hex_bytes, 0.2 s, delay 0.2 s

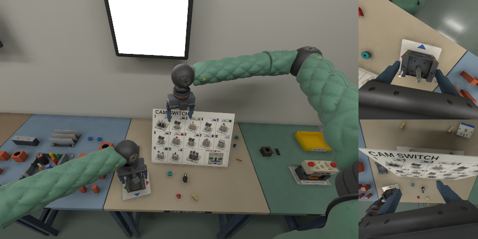R 29 509 556, 0 100 0, 97 0 26, 90. L -169 724 361, 1 100 0, -97 1 -26, 90. Base. Camera 1681, 4 69 73, 100 -5 0

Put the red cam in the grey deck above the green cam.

8008008008008008002E180F7EB6798007FE7F12E0800800800
